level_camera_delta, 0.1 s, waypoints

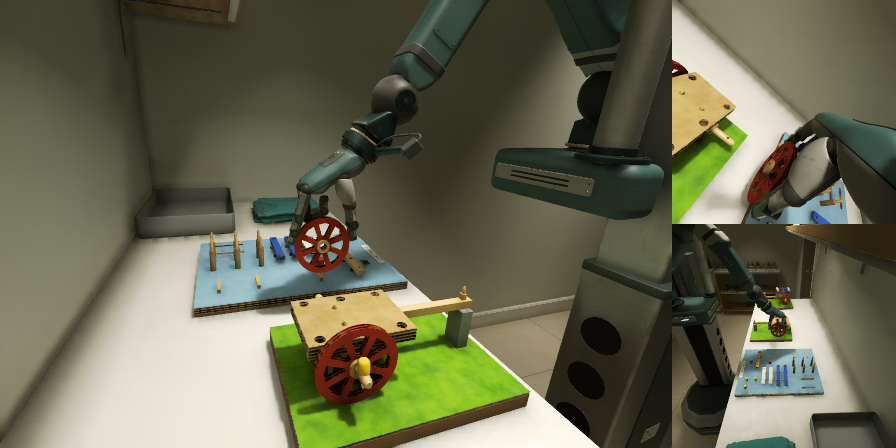R -14 180 507, 0 100 1, -96 1 -28, 58, tips 15 -3 125, 15 97 126, 7 45 63. Base. Camera 326, 1 30 95, 100 -5 0

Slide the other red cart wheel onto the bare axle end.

R500500500500500500486t500505501i500496501m500500500 B485500498
